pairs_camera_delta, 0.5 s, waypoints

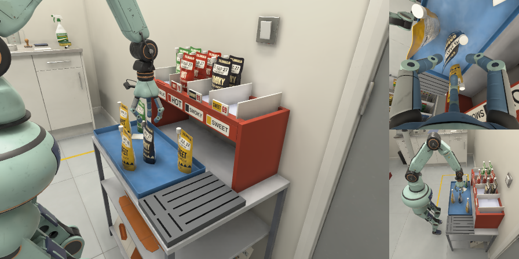R -178 -46 945, -2 90 44, 82 -24 52, 52, tips 0 -34 146, 29 17 147, -29 17 146. Base. Camera 571, 2 -90 -44

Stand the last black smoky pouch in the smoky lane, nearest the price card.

position x=-3 y=+73 z=+36 rotation rx=-0.1 ry=+0.7 rz=+0.9 grip=-1 thumb thumb_x=+0 thumb_y=+0 thumb_z=+0 index index_x=+0 index_y=+0 index_z=+0 middle middle_x=+0 middle_y=+0 middle_z=+0 | base forward=+0 left=+0 turn_left=+0.0
